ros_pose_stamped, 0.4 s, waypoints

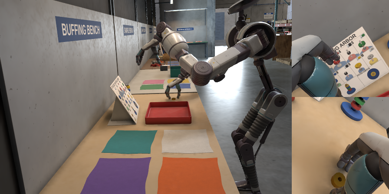R 607 -199 28, 0 0 -100, 100 0 0, 52, tips 21 22 153, 30 94 155, 6 94 154. L 776 151 376, 0 0 -100, -100 0 0, 119, tips 22 14 152, 30 -130 154, 6 -130 154. Base. Camera 614 2005 586, 10 -96 -24, -99 -9 -5
right_pose: {position: {x: 0.6067, y: -0.1994, z: 0.0280}, orientation: {x: -0.706, y: -0.708, z: 0.001, w: 0.001}}
right_gripper: {position: 0.0517}
right_thumb: {thumb_x: 0.0214, thumb_y: 0.0219, thumb_z: 0.1532}
right_index: {index_x: 0.0300, index_y: 0.0937, index_z: 0.1549}
right_middle: {middle_x: 0.0056, middle_y: 0.0944, middle_z: 0.1543}
left_pose: {position: {x: 0.7763, y: 0.1506, z: 0.3757}, orientation: {x: -0.707, y: 0.707, z: 0.001, w: 0.001}}
left_gripper: {position: 0.1190}
left_thumb: {thumb_x: 0.0216, thumb_y: 0.0136, thumb_z: 0.1519}
left_index: {index_x: 0.0299, index_y: -0.1296, index_z: 0.1536}
left_middle: {middle_x: 0.0058, middle_y: -0.1301, middle_z: 0.1545}
base: {forward: 0.0000, left: 0.0000, turn_left: 0.000}

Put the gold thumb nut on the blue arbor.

right_pose: {position: {x: 0.6063, y: -0.1991, z: 0.0201}, orientation: {x: -0.706, y: -0.708, z: 0.001, w: 0.001}}
right_gripper: {position: 0.0513}
right_thumb: {thumb_x: 0.0215, thumb_y: 0.0218, thumb_z: 0.1532}
right_index: {index_x: 0.0300, index_y: 0.0938, index_z: 0.1549}
right_middle: {middle_x: 0.0056, middle_y: 0.0945, middle_z: 0.1542}
left_pose: {position: {x: 0.7763, y: 0.1506, z: 0.3756}, orientation: {x: -0.707, y: 0.707, z: 0.001, w: 0.001}}
base: {forward: -0.0001, left: -0.0001, turn_left: 0.000}
